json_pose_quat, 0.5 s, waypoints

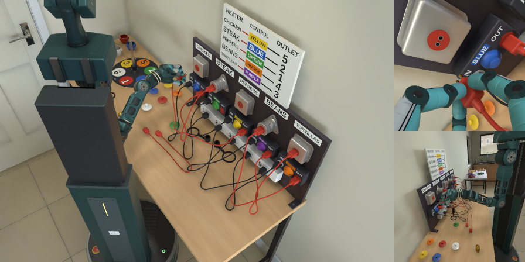R 469 -288 289, 61 -64 -47, -29 37 -88, 11, tips 0 0 148, 18 10 151, -18 11 151. Base. Camera -856 -376 1308, 68 0 -73, 2 -100 1
{"arm": {"position": [0.469, -0.288, 0.289], "rotation": [0.206, -0.300, 0.802, -0.474], "gripper": 0.011, "thumb": [0.000, 0.000, 0.148], "index": [0.018, 0.010, 0.151], "middle": [-0.018, 0.011, 0.151]}, "base": [0.000, 0.000, 0.000]}

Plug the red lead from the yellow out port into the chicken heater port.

{"arm": {"position": [0.472, -0.324, 0.322], "rotation": [0.158, -0.245, 0.829, -0.478], "gripper": 0.000, "thumb": [0.000, 0.002, 0.147], "index": [-0.015, -0.001, 0.129], "middle": [0.014, 0.000, 0.130]}}
